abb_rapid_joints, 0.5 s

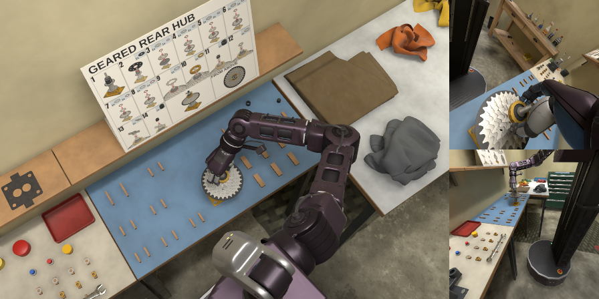R joints 37 61 -55 100 100 -66 -73, 391 -207 935, 0 1 -100, -10 99 1, 39, tips 12 13 105, 20 65 106, 5 64 106, -8 34 55, -17 32 50. Torso joints 784. Base. Camera 14 114 2256, 30 -26 -92, -67 -74 -1
MoveAbsJ [36.6,60.8,-54.9,99.7,100.4,-66.2,-73.2], vmax, fine, tool0;
g_MoveTo 38.8;
Set_thumb [12.1,12.8,104.6];
Set_index [20.3,64.7,105.7];
Set_middle [5.4,63.7,105.9];
Set_ring [-7.9,33.8,55.2];
Set_little [-17.4,32.4,50.1];
Set_torso [784.0];
Set_base [0.0,0.0,0.0];

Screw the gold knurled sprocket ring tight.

MoveAbsJ [29.1,68.2,-53.9,111.8,84.0,-44.9,-35.3], vmax, fine, tool0;
g_MoveTo 19.2;
Set_thumb [15.9,46.8,93.5];
Set_index [18.2,46.7,101.1];
Set_middle [4.7,45.2,99.1];
Set_ring [-7.9,33.8,51.8];
Set_little [-17.5,32.6,47.6];
